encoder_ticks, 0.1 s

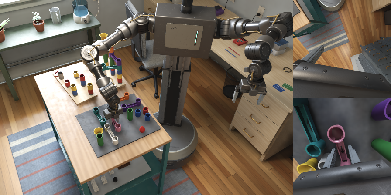R joints 70 49 -102 93 -64 -14 95, 453 -377 37, 0 0 -100, -60 80 0, 38. L joints 130 32 -128 91 -75 32 141, 539 329 420, 1 0 -100, 0 100 0, 110. Torso joints 856. Base. Camera 1524 -93 1368, -70 -6 -71, -11 99 3
2842,2606,888,3101,1325,1892,3125,38,3523,2416,586,3084,1194,2417,3657,110,856,0,0,2048

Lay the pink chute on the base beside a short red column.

2838,2606,888,3100,1329,1890,3123,38,3523,2416,586,3084,1194,2417,3657,110,856,0,0,2048
